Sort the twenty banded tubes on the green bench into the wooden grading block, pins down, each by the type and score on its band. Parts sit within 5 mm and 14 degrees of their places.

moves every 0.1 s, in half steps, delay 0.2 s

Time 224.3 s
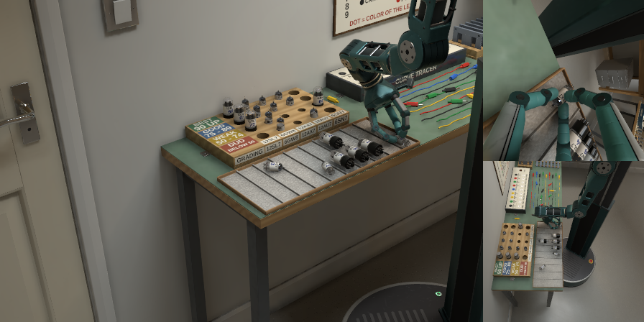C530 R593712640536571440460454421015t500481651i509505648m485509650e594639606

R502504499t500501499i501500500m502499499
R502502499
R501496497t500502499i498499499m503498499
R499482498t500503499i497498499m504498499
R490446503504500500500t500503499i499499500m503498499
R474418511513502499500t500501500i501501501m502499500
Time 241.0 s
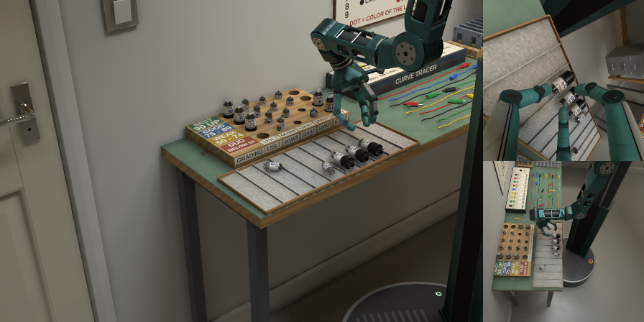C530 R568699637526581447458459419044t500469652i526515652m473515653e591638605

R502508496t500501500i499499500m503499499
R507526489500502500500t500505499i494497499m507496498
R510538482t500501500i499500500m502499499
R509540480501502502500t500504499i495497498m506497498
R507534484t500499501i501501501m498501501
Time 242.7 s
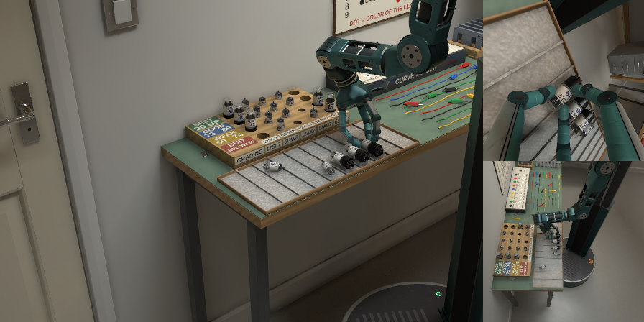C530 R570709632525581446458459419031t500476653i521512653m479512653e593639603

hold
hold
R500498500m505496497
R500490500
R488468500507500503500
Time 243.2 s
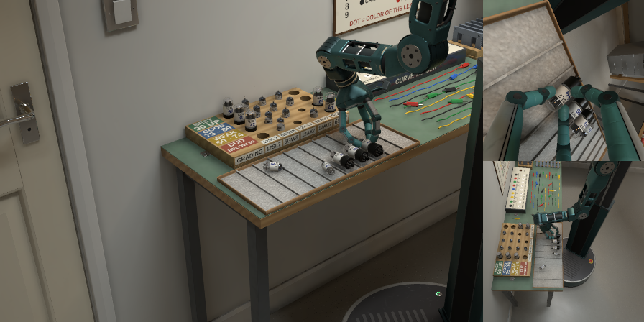C530 R571709632525581446458459419030t500477652i519511651m480512652e593639603

R467438504517502508500t500506498i495497499m506495498
R436428506532502518500t500505499i498499500m504496499
R405440506547504527500t500506498i497499499m505495498
R386456509558504533500i497499499m508494497
R375468510561506535500t500507497i496498498m509493496
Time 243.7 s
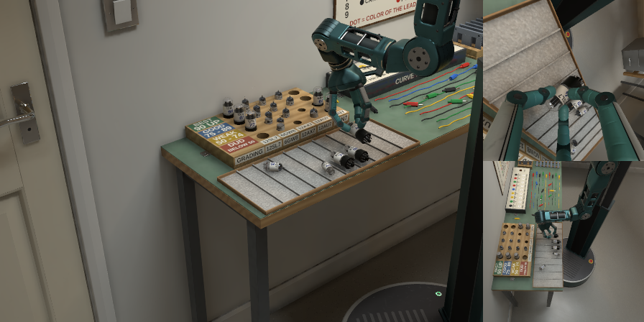C530 R563698633518589457460467415026t500477652i514508650m480512652e596639600

R374478511560506536500t500508497i496497498m510493495
R372482513561504538500t500509496i495497497m511492494
R373486514562504537500t500510496m512492494
R371490515562504537500i498499499m512492494
R391500513552504532500m512492494
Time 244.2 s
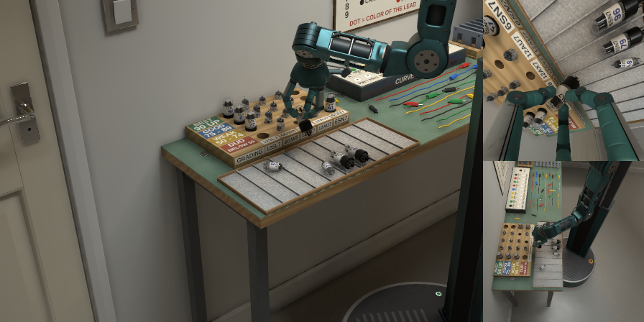C530 R527690637483597517460509409021t500477652i510506648m480511652e595639598

R424514509538502524500m512491494
R459518506520502514500m512491494
R485514502507500507500m511491494
R498508501501500502500t500508496i502501501m509492495
Rt500507497i504502502m507493496
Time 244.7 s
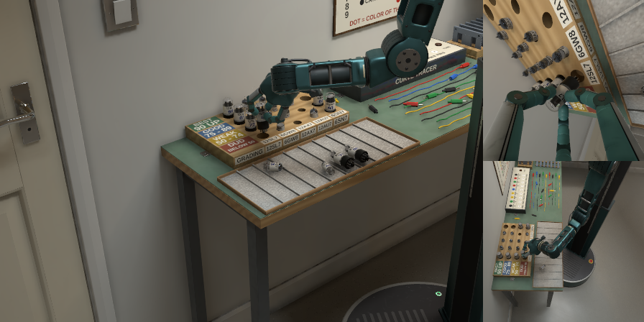C530 R505691641465580549453531417021t500477652i510506647m480511652e582637597

Rm507493496
Ri502501501m507493496
Ri499499499m507493496
R501502502501500502500t500504498i502501501m504495498
R501506502501498506500i503502501m504495498
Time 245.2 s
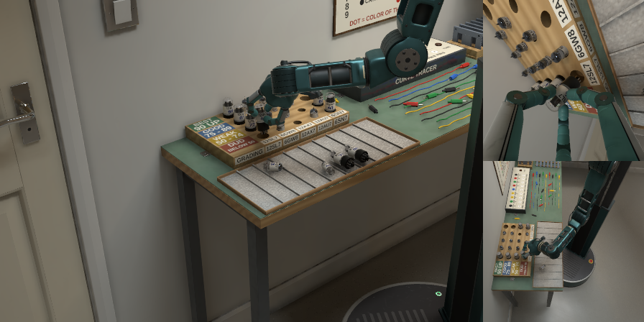C530 R505692641465580549453531417024t500477652i513507649m480511652e581637597

R503512501501498506500i502501501m504495498
R503520498502498503500m504495498
R503522498m504495498
R501518497m504495498
R498510501m504495498
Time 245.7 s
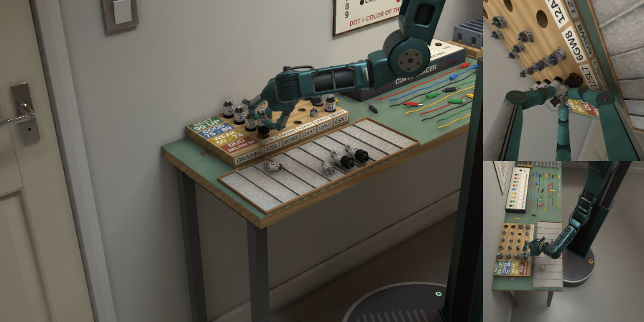C530 R505695641461578550453530417026t500477652i515509650m480512652e583638597

R496506505m504495498
R497506507m505495498
R499508503m505495498
R502510496m505495498
R505508490t500504499m505495498
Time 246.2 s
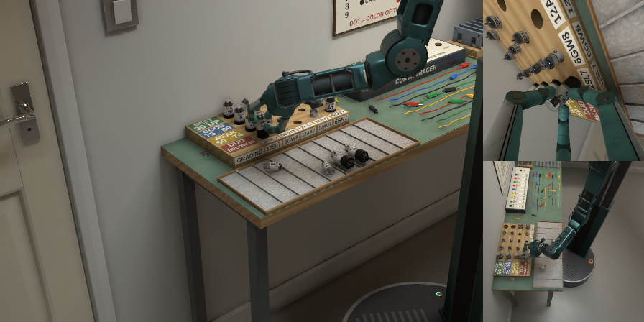C530 R505698641461578550453530417026t500477652i515508650m480512652e581637597

R509508488m505495497
R509506488m505495497
R508506490m505495497
Rm504495498
Rt500505498m504495498
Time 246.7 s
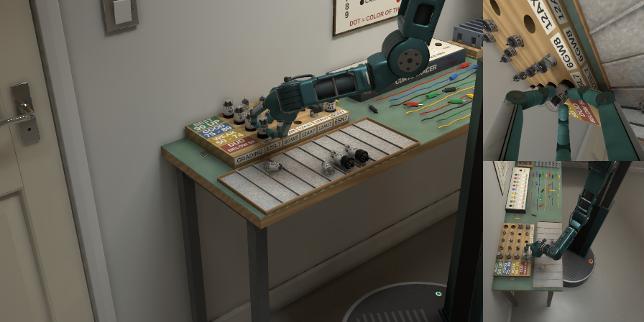C530 R506700639461577550453530417026t500476652i515508650m480511652e582637596

Rm504495498
Rm504495498
Rt500502499m502497499
Rt500499500m501500500
Ri501501500m499500500
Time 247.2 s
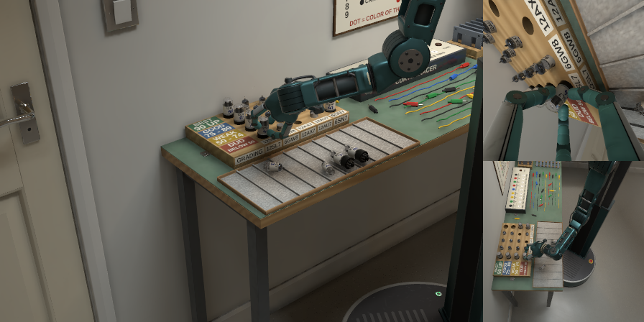C530 R507700639461578550453530417026t500477652i515508650m480512652e583638596

Rt500498500i502501500m499501500
Rt500498500i503502500m498501500
Rt500497500i503502500m498501500
Rt500496500i508504501m495503500
Rt500496500i508505502
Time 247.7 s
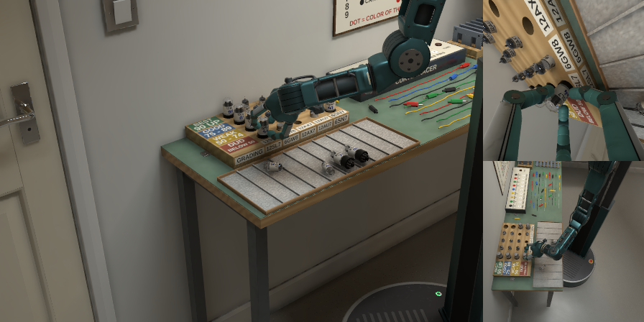C530 R507700639461578550453530417031t500474652i517510650m478513652e583638596

Ri507504502
hold
R500496500i502501501
R500490500i502501501
R506474499496500498500
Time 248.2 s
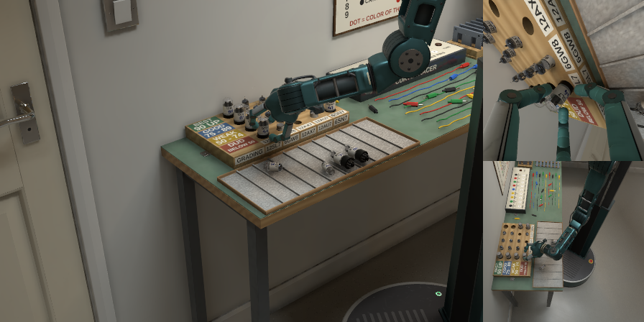C530 R507700639461578550453530417044t500469652i526515652m474515652e583638596

R514454496490500495500
R535450495477498486500
R563464492462498476500
R580482489451496469500
R588496486444496466500
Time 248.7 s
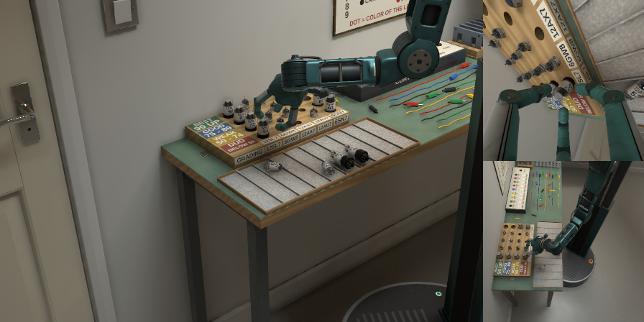C530 R512691638467586540456523413045t500469652i527516653m473515652e588638597

R589506488441496465500
R589512488441496465500
R589516488441494465500
R587516489443494464500
R585520490443496464500
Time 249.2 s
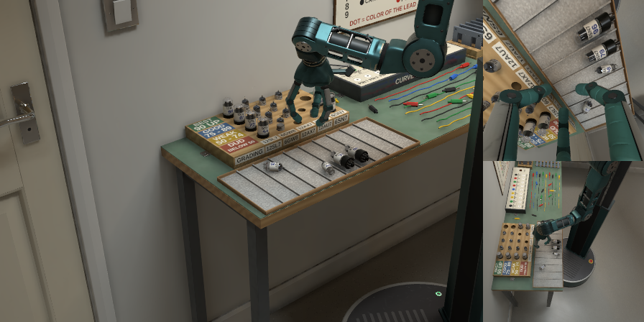C530 R537692633496599489461488408045t500469652i527516653m473515652e593639599

R581524491447496467500
R563524492458496474500
R533520496477498486500
R512514500
hold
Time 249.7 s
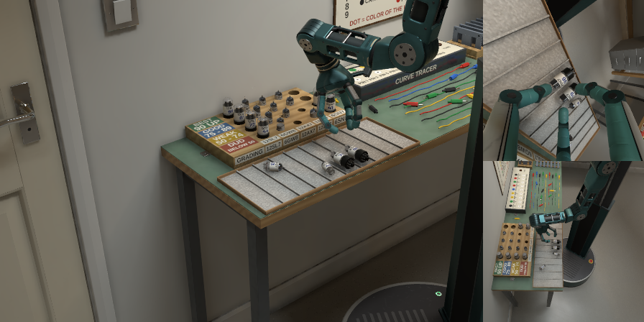C530 R557697630523582447457460419045t500469652i527516653m473515652e589638605

hold
hold
R506518487i499499500
R512536477t500503499i494497498m505497498
R513542476t500501500i498499500m502499500
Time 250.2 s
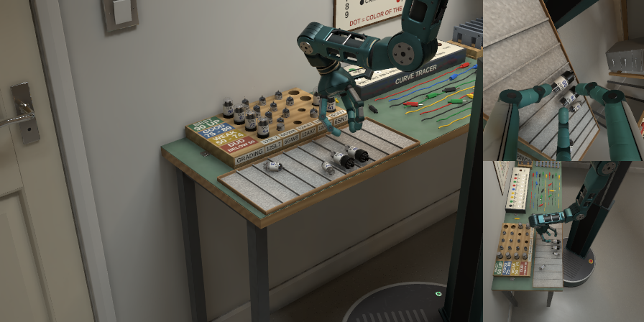C530 R558699629524581447457459419045t500469652i527516653m473515652e588638605

R507538481t500501500i498499499m502499500
R505530485t500505499i494496498m506497498
R504520491t500499500i500500501m500500501
Rt500503499i496497499m504498499
Rt500499501i503502501m497502501
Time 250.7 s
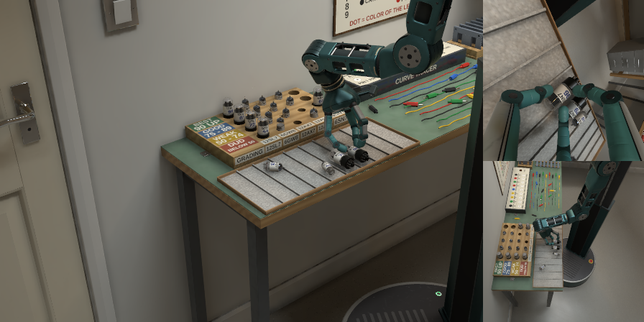C530 R561708624524581446457459419037t500472652i523513651m477513651e591639603

R500500500t500502500i498499499m503498499
Rt500499501i503502501m497501501
Rt500501501i500500501m500500501
Rt500506501i495497501m502499501
Rt500510500i497498500
R500502500t500505500i499499500m504498500
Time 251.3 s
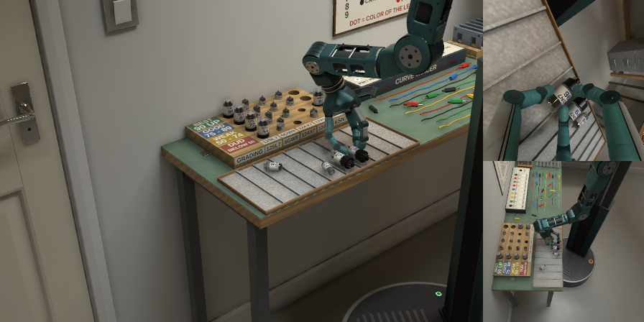C530 R561709624524581447457459419035t500474652i522513652m478513652e591639603

Rt500502499i496498499m503498499
Rt500504497i492495496m509495496
Ri492495497
Rm507496497
Rm507496497
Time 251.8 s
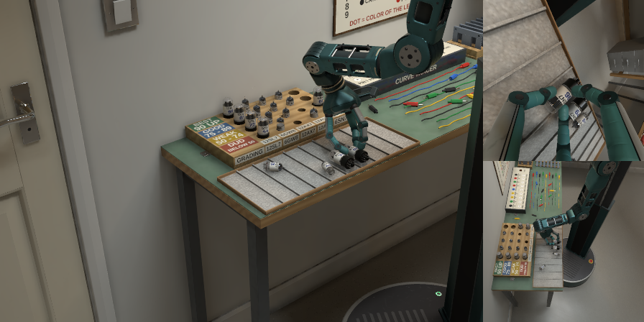C530 R561709624524581446457459419030t500478653i521512653m479512653e591639603

Ri494497498
R498500501i494497498
R498494501
R500480500
R500444500t500505498i497499499m508495496
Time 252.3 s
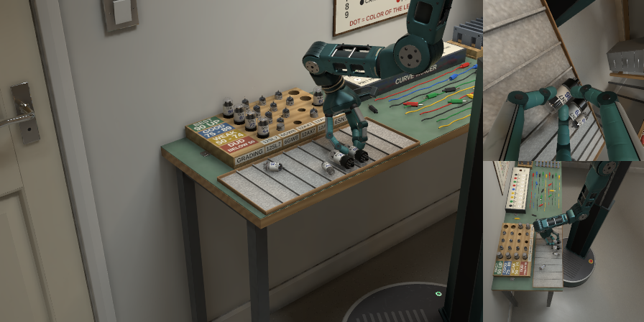C530 R561709624524581446457459419028t500478652i518511652m479512652e591639603

R499412505503500501500i497498499
R487404529513500511500i498499499m507496497
R475414560524498520500t500506498i497499499m508496497
R463438588529500524500t500507497i497498498m509495496
R454462610532502525500t500508497i496498498m511494495
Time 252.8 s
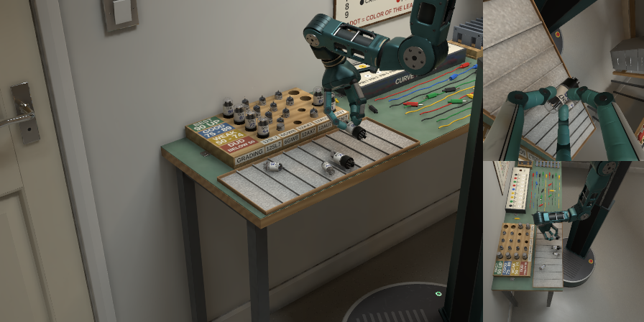C530 R559691628519586453459463416023t500478652i513508650m480512652e593639601

R453478620536500528500t500507497i499499499m509494496
R455486621539498530500t500508497m511493495
R457492622542498531500t500509496i498499499m512492494
R459494621544496530500t500511496i497498499m513491494
R462496622545494531500m513491494
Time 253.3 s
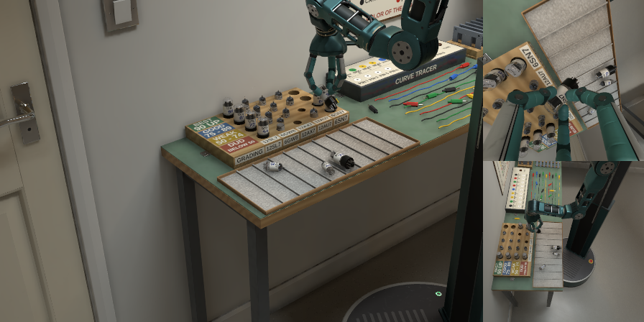C530 R547683655498598478466479408022t500478652i511506649m480511652e589638607

R463498623545492531500i498499499m513491493
R466502621548490532500m513491493
R470506619549490531500m513491493
R475516604545488529500i499499500m513490493
R480528587541488524500i500499500m512490493
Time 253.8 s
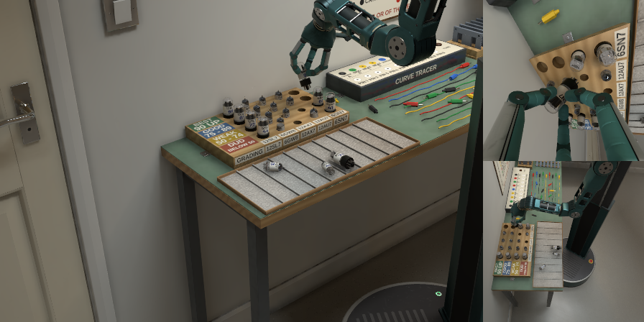C530 R535683692467593519475511404020t500479652i510506648m481511652e588637611

R489542551527492517500m512490493
R494550520512496509500m512490493
R497538502m512489493
R499520498t499509496i502501501m510490494
R501506497t499508497i504502502m509491495
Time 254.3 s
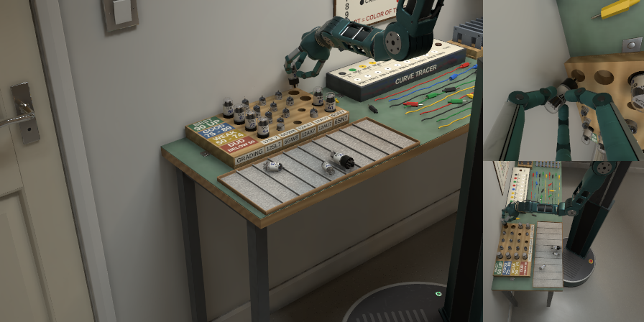C530 R531691709452580536479530407020t500479652i510506648m481511652e588636616

Ri505502502m508491495
Rm508491495
Rt500506497i499500499m507494496
R500502500t500505498i499500500m506495497
R501506502504498507500m506495497
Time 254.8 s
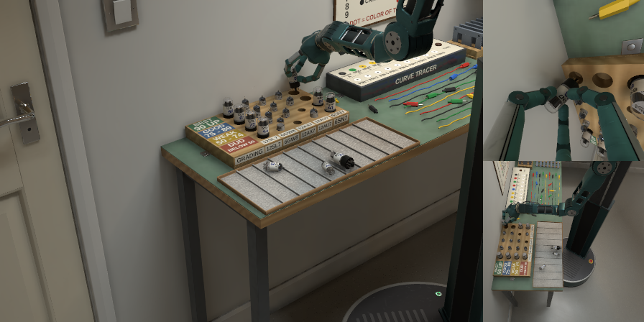C530 R531693708452579537479530407024t500479652i514508650m480511652e588636616

R500510500507498512500m506495497
R503518498m506495497
R503522498m506495497
R502520499m506495497
R500514500m506495497
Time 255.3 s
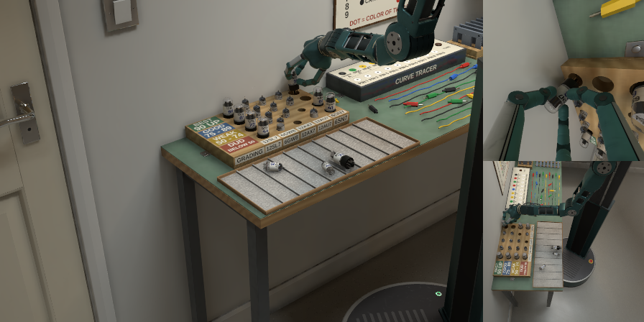C530 R531696708447576539478532408023t500478652i513508650m480511652e588636616

R497506502m506495497
R494504506m506495497
R495506503m506495497
R500510500i502501501m505494498
R507510496499500498500t500506497i501500500m506493497
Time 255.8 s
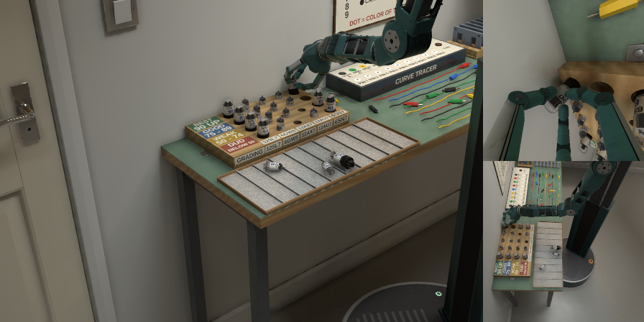C530 R530699709447576539478532408023t500478652i513508650m480511652e587636617

R512508493495500496500t500507497i499499499m508493496
R513506490495500496500t500505498i499500500m506494497
R511506491497500495500m506494497
Rm506494497
Rm506494497
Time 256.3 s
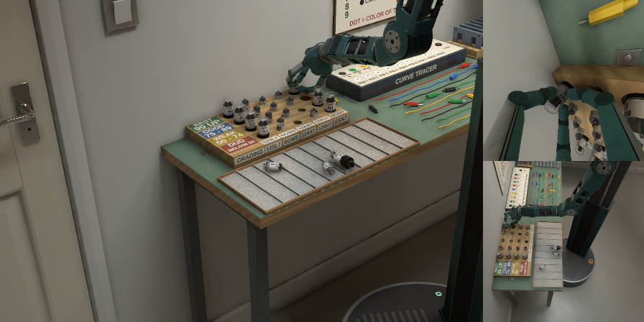C530 R532701707449578537479530407023t500478652i513508650m480512652e588636617

Rm506494497
Rm506494497
Rt500504499m505496498
Rt500501500m502499500
Rt500499500m499500500
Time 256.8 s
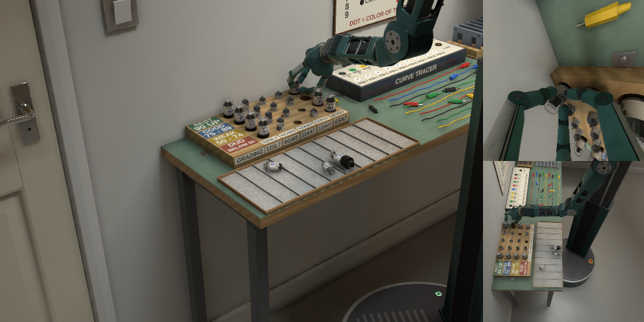C530 R533701707450579537479530407024t500478652i513508650m480512652e588636616

Ri501501500m499501500
Rt500498499i502501500m498501499
Rt500498499i503502500
Rt500494500i508504501m495503500
Rt500494500i510506501
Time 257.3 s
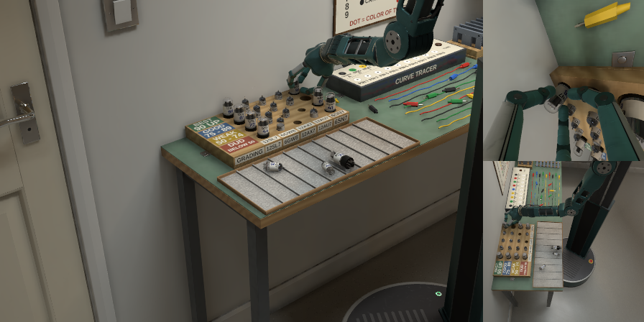C530 R533701707450579537479530407027t500476652i514508650m478513652e588636616

Ri508505502
Rt500498500i505503501
Ri503502501
R500494500
R502482499
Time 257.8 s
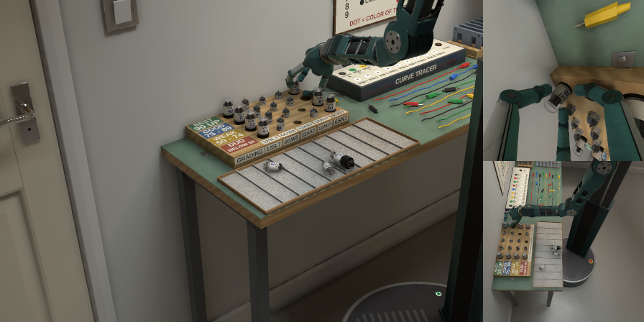C530 R533701707450579537479530407043t500470652i525514652m473515652e588636616

R502456496499500498500
R503434489495500496500
R502438461484502486500
R505458431475504475500
R509478410467506469500
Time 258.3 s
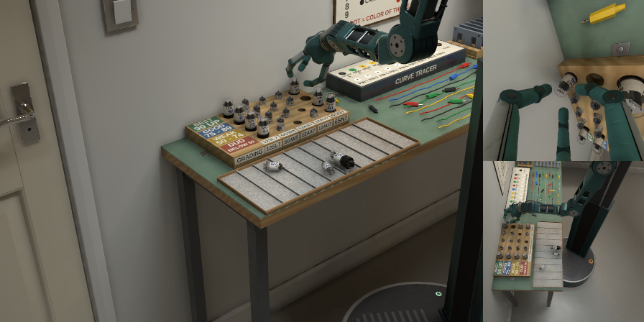C530 R533691705452581535479528406044t500470652i526515652m473515652e590637613

R511494399462508465500
R512504392460510461500
R513512387458510458500
R513516387455510457500
R512518385454510455500
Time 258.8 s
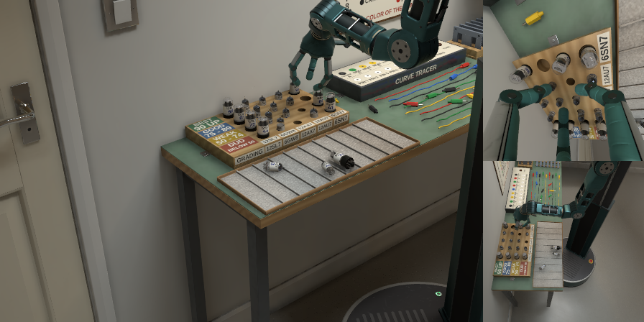C530 R537688682478597512478507403044t500470652i526515652m473515652e589638608

R512520385454510455500
R512522385454510455500
R512524385454512455500
R512526385454512455500
R512528392458510458500
